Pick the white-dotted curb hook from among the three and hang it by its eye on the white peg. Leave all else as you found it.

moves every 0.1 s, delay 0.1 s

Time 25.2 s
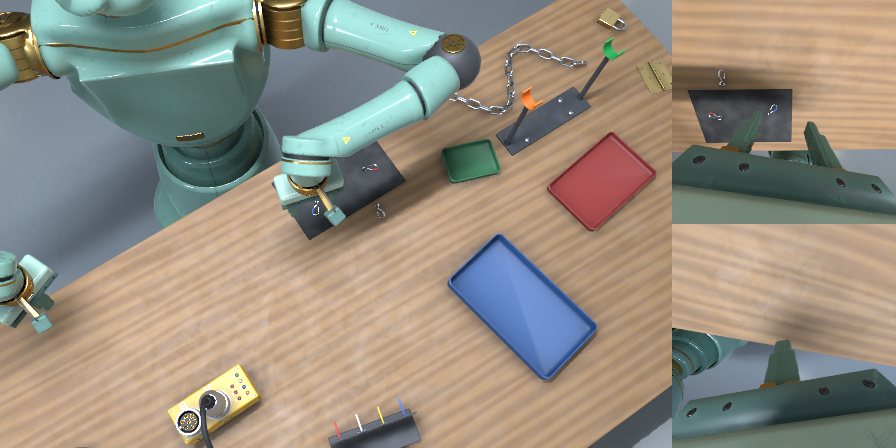C572 R359795307500600500445500416000e304723350 L480788351500600499406500467059e538734396

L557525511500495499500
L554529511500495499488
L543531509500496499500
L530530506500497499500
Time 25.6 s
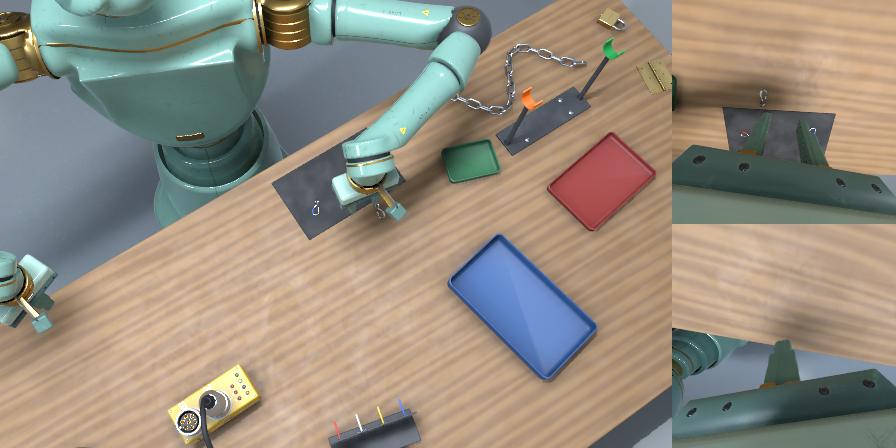C572 R359795307500600500445500416000e304723350 L504799355500600500408500460036e545744416

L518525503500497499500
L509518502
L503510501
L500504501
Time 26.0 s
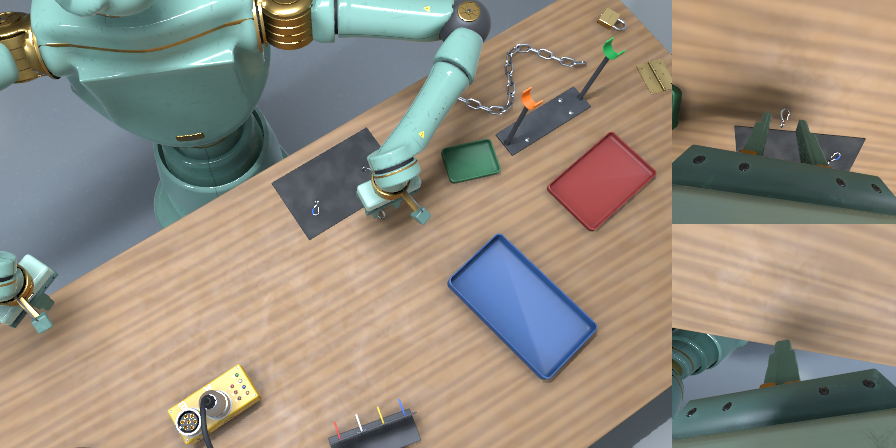C572 R359795307500600500445500416000e304723350 L513810356500600500410500456036e546747422

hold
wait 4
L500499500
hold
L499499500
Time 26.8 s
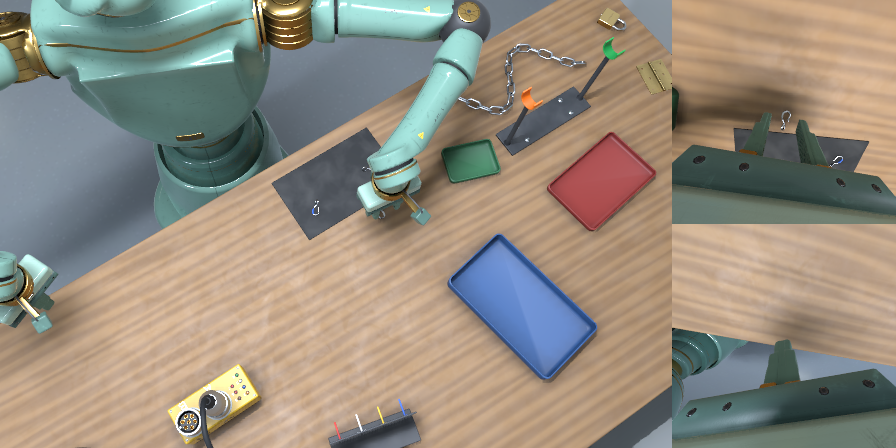C572 R359795307500600500445500416000e304723350 L513811357500600500410500456036e546747422

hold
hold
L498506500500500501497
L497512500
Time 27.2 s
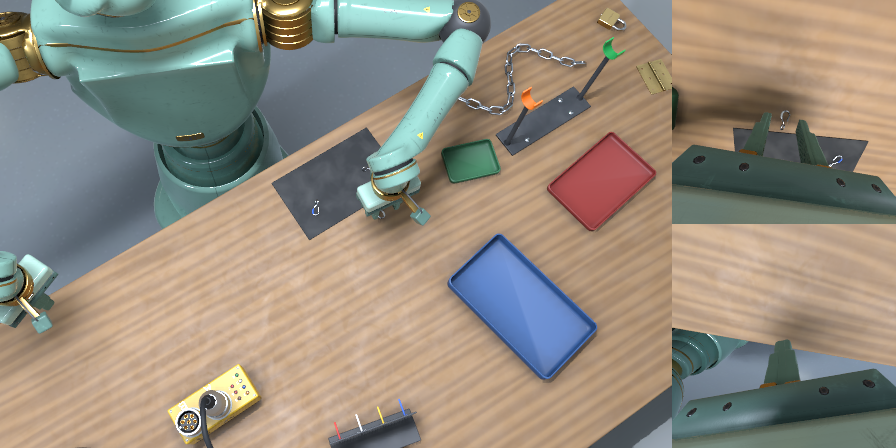C572 R359795307500600500445500416000e304723350 L513811356500600500410500456036e546747421

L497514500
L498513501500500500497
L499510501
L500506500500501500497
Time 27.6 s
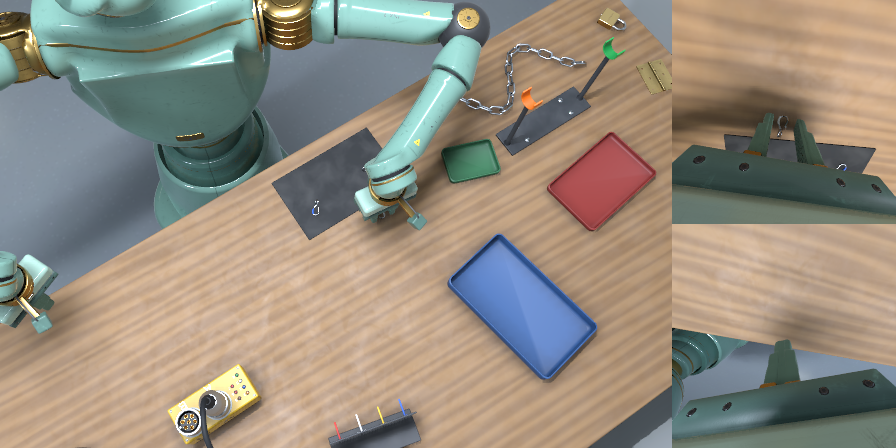C572 R359795307500600500445500416000e304723350 L512817357499600500410500456030e546748420

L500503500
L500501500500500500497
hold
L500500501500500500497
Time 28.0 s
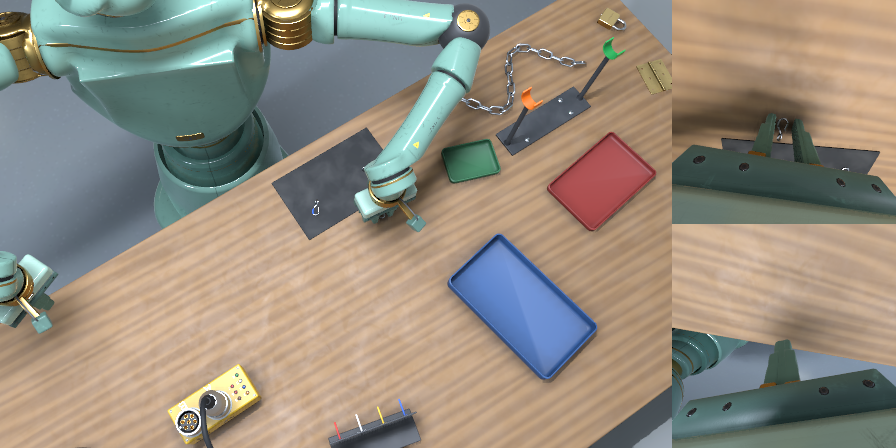C572 R359795307500600500445500416000e304723350 L512818356499600500410500457024e546749420

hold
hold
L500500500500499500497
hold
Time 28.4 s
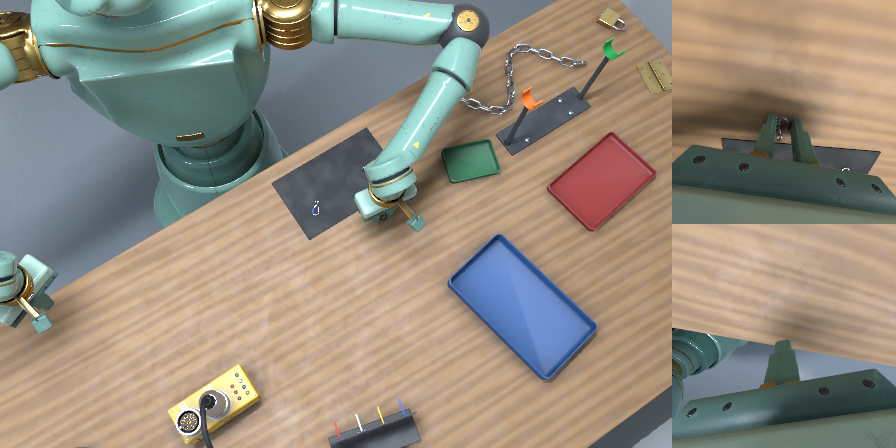C572 R359795307500600500445500416000e304723350 L512819356499600500410500457018e546749420

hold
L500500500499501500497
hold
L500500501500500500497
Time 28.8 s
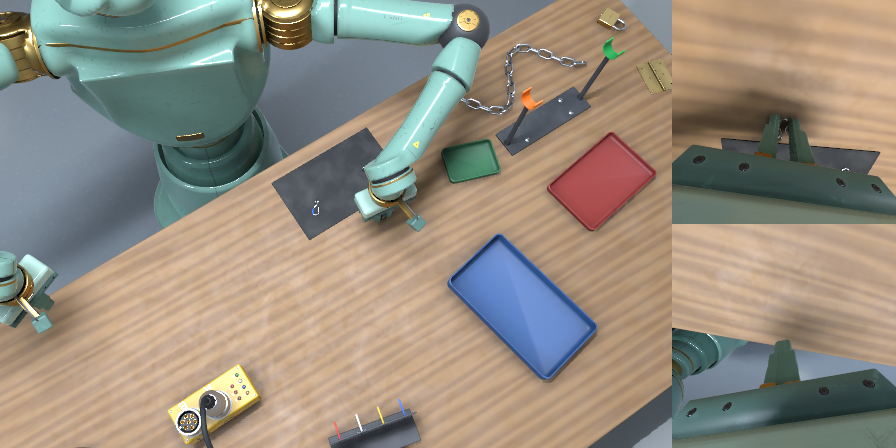C572 R359795307500600500445500416000e304723350 L512819356500600500410499457015e546749420

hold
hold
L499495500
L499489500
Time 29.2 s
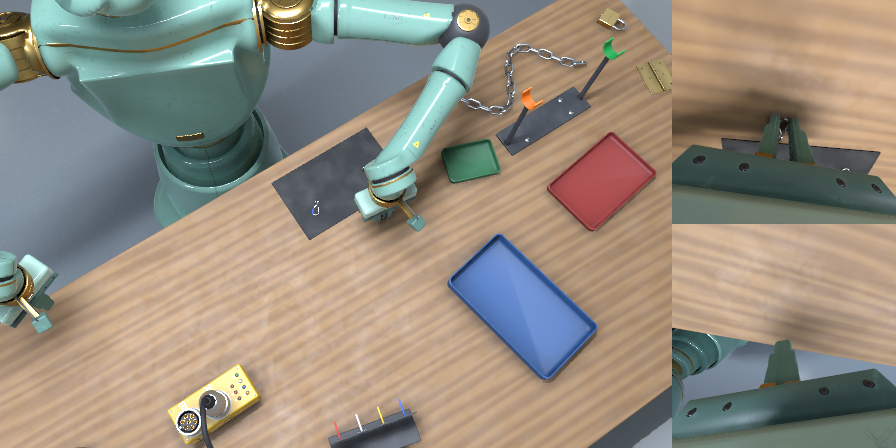C572 R359795307500600500445500416000e304723350 L512818356500600500410500457015e546749420

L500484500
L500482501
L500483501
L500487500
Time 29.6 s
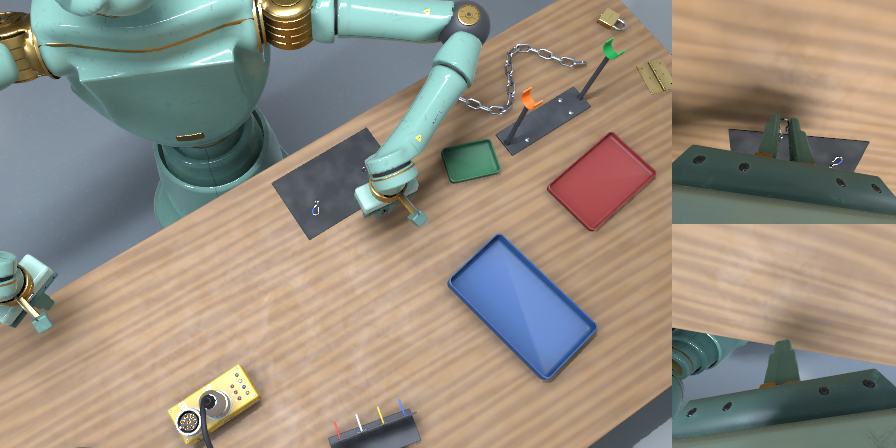C572 R359795307500600500445500416000e304723350 L512812356500600500410500457015e546748421

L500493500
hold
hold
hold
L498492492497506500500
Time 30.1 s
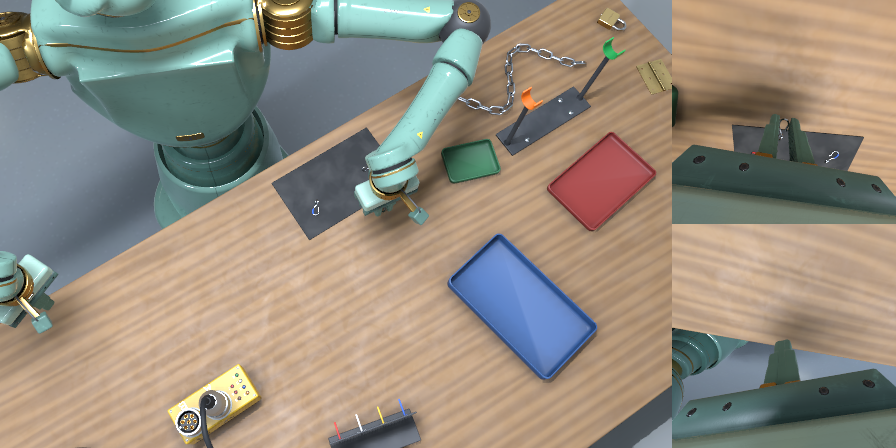C572 R359795307500600500445500416000e304723350 L512809356500600500410500457015e546747421

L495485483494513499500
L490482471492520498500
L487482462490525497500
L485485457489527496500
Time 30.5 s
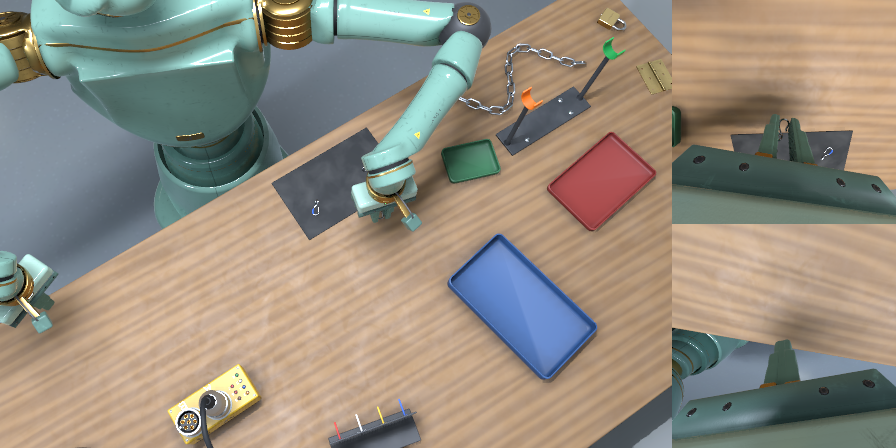C572 R359795307500600500445500416000e304723350 L509803347500600491402498478015e545746414

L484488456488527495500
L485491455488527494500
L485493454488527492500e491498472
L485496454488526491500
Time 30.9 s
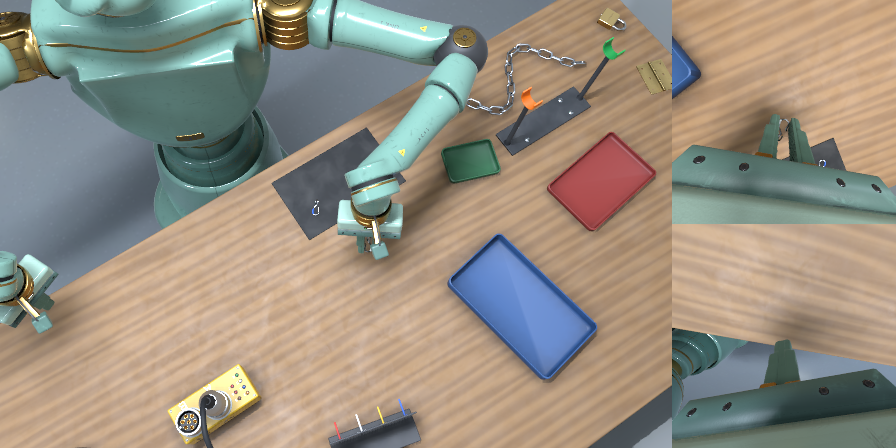C572 R359795307500600500445500416000e304723350 L503799330501597476401504514015e543745404

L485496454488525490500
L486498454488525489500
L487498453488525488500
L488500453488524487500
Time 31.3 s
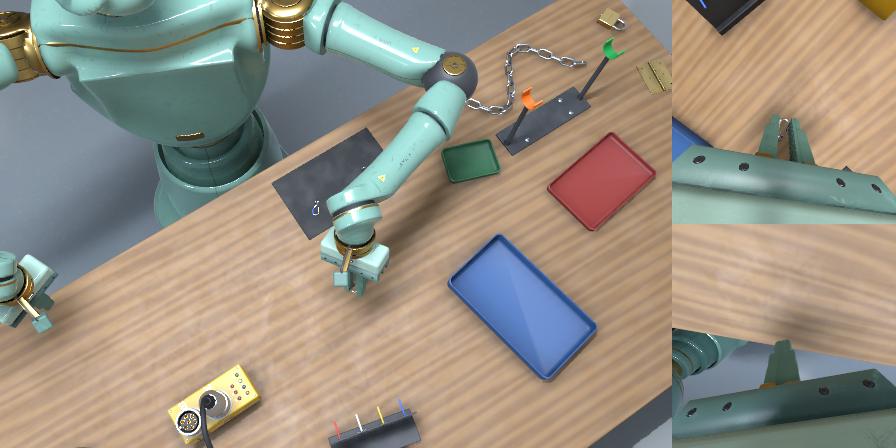C572 R359795307500600500445500416000e304723350 L496797310502592460415523548015e537746392

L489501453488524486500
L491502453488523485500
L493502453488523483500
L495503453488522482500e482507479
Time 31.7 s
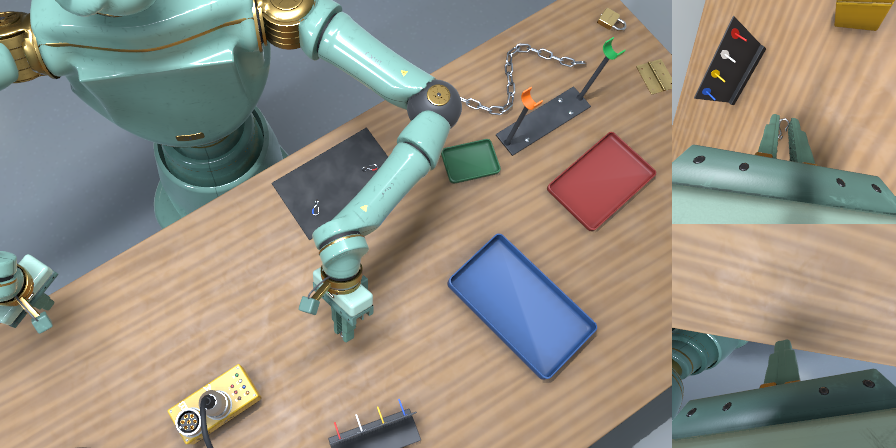C572 R359795307500600500445500416000e304723350 L491798289503583445444547568015e530750381

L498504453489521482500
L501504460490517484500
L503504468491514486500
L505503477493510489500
